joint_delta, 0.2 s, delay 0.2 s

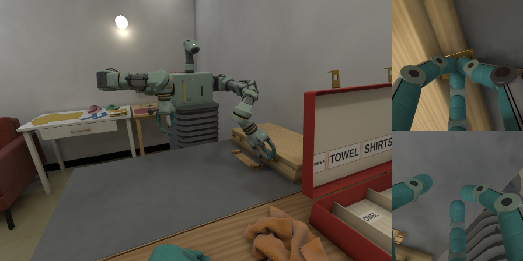R joints 110 54 -102 119 -112 107 29, 424 -263 189, 0 0 -100, -100 0 0, 26, tips 0 -39 147, 11 6 147, -11 6 147. L joints 91 2 -113 52 -142 104 -63, 682 145 84, 29 52 -81, 18 -86 -48, 0, tips 0 7 146, 6 -5 147, -7 -4 147. Torso joints 291. Base. Camera 1248 -411 484, -88 32 -34, 35 94 -3

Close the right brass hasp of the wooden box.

R500500500500500500500499t500500500i500500500m501500500 L482498499490496485510522t500477484i472517475m528516476 B500500500
